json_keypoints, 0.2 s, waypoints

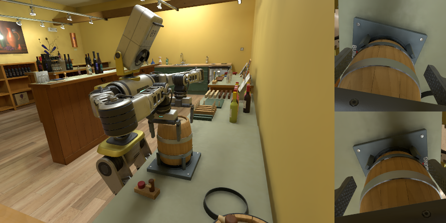R 263 -112 201, 0 10 -99, -100 0 0, 110. L 264 99 201, 0 -10 -99, 100 0 0, 110. Base. Camera 557 -791 554, -36 88 -31, 93 37 -5
{"right": {"points": [262.7, -124.6, 320.6, 327.8, -112.3, 201.4, 198.1, -112.1, 201.2]}, "left": {"points": [263.2, 111.6, 320.6, 328.8, 99.2, 201.6, 198.8, 98.8, 201.0]}, "base": [0.0, 0.0, 0.000]}

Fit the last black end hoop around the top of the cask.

{"right": {"points": [268.2, -138.1, 357.1, 332.8, -126.0, 237.4, 202.8, -125.4, 238.0]}, "left": {"points": [264.4, 126.9, 358.3, 330.0, 116.1, 239.1, 200.0, 112.9, 238.8]}}
